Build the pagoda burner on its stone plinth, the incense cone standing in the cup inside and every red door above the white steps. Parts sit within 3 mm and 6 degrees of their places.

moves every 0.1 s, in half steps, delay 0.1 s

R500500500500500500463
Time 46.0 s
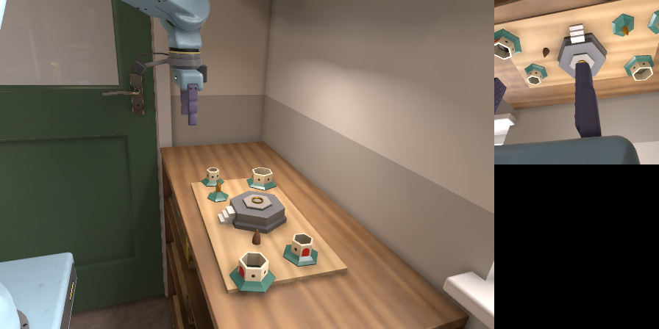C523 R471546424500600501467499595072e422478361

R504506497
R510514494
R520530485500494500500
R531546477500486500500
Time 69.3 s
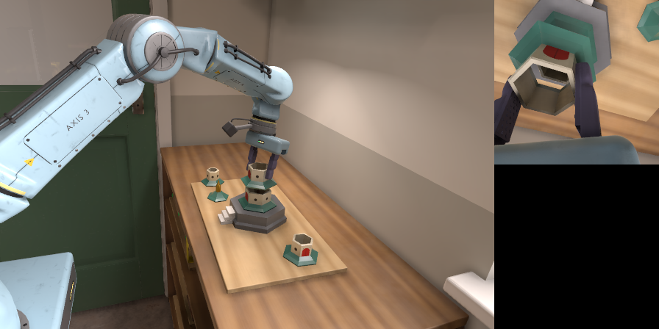C523 R509584436483597483427499569049e462513391

hold
hold
hold
R500502500
R499506502
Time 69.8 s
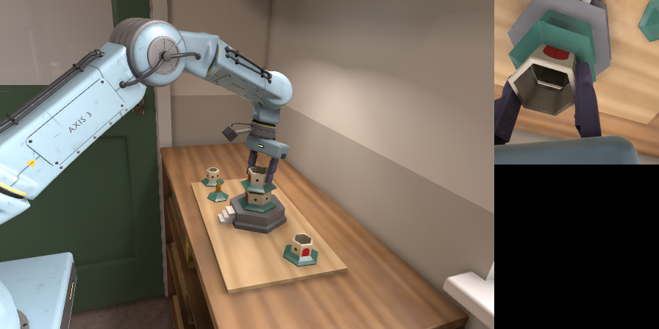C523 R510586437483597484427499569049e462513391

R499510502
R499512502
R500512500
R500510500
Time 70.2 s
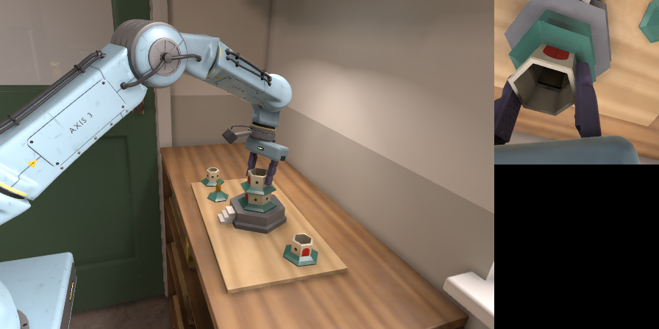C523 R510588437483597484427499569049e462514392

R500508500
R500508500
hold
R500502500
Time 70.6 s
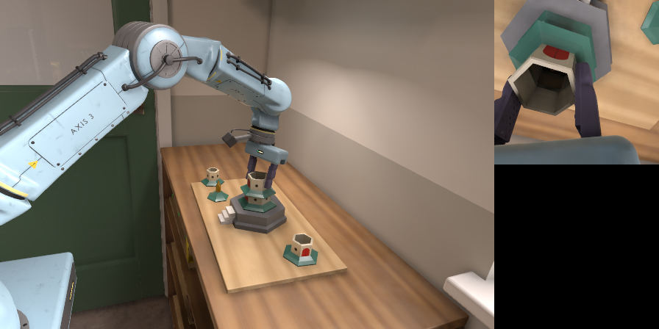C523 R510589437483597484428499569049e463515392

R500502500
hold
hold
R500504500500500500516
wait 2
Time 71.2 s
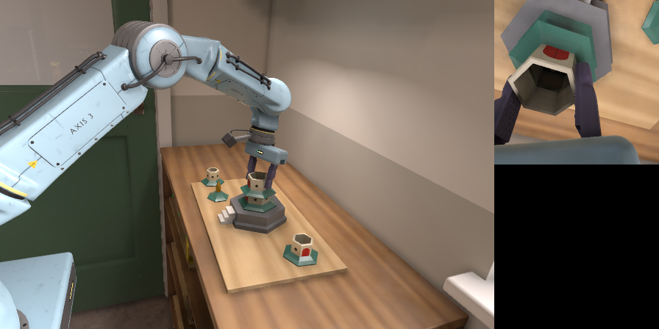C523 R510590437483597484428499569052e463515392

hold
hold
R500498500
hold
hold
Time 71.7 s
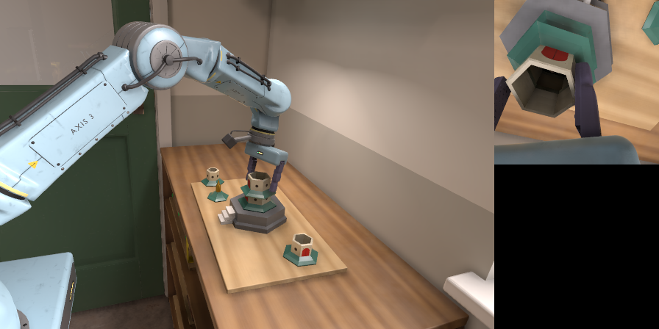C523 R510590437483597484428499569065e463515392

hold
R497490501
R496476503
R496454505
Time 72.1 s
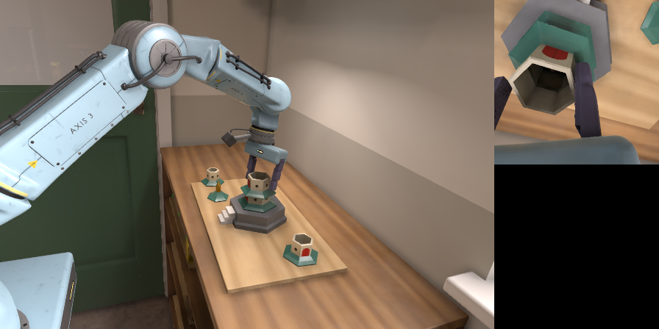C523 R509588437483597484428499569065e462514392

R496442500500498500500
R503446484500492500500
R515464465499484502492
R527490449499468502500
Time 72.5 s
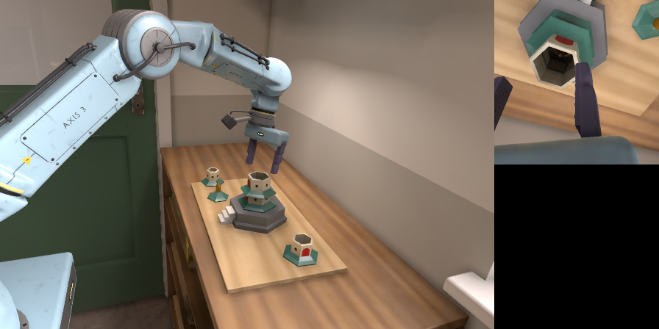C523 R509577435484597483425499566065e460510390

R531508440500452500500
R538522432500438500500
R543532425500428500500
R544538423500422500500
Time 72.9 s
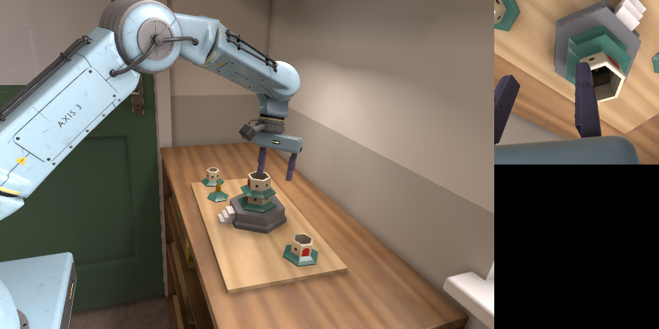C523 R517580422492597478405499532057e462507383

R543538425500422500500
R542538427501422498500
R542538427501424498500
R541538429502426501500
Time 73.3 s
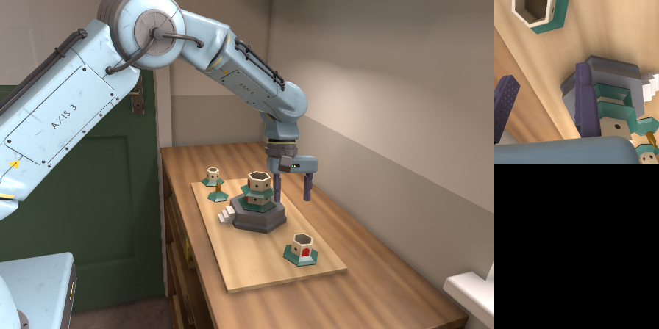C523 R526588405506597477403500474057e465504373

R538536436502434501500
R532532442501450498500
R530528448501466498500
R524522460502482501500
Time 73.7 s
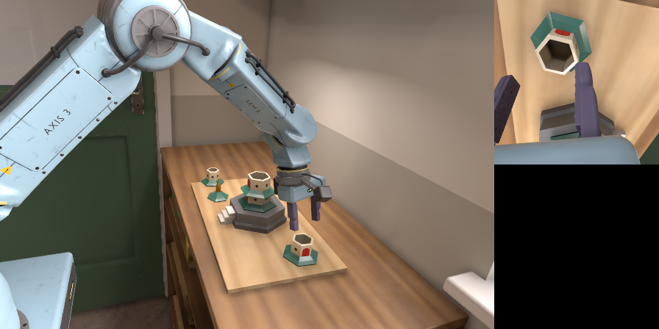C523 R534596392516597482424500435057e469503363

R515514474
R505506489
hold
hold
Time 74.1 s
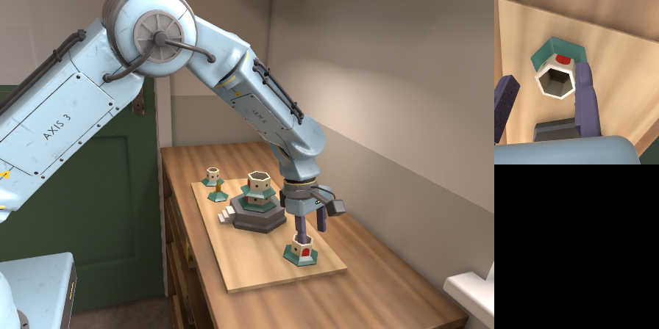C523 R536598387516597483427500432057e472504359

hold
R497506501
R496512505498500499500
R492524512
R489532517499500497500
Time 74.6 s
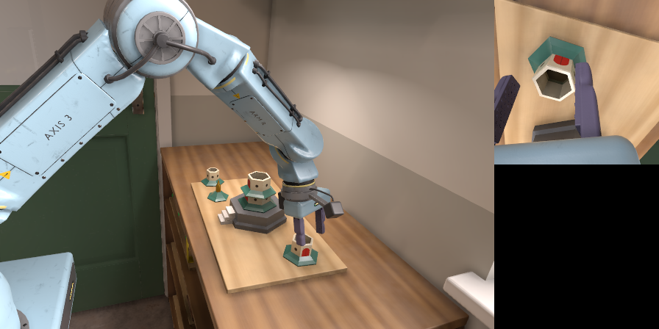C523 R536600388516597483427500432057e472504359

R492532516
R496526513
R497522510
R500516509500500500460
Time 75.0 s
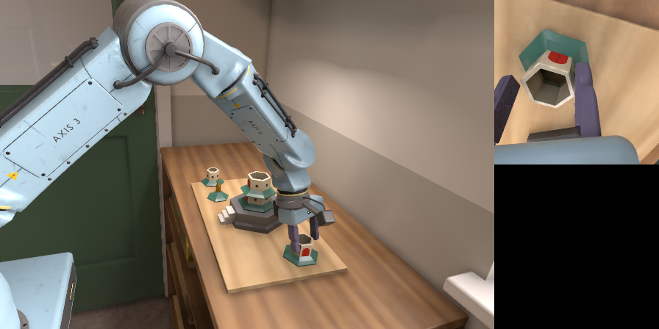C523 R534607391517597482427500432057e473507363

R502508505500500500460
R502502501500500500460
R500500500500500500460
R500500500500500500490
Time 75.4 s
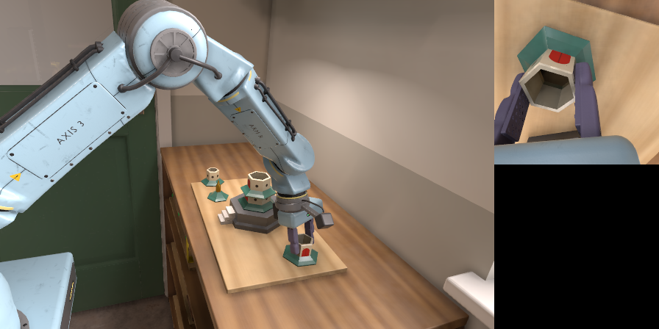C523 R534608392517597482427500432041e474508364

R500500500500500500490
R500500500500500500490
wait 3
R500486500
R500470500500502500500
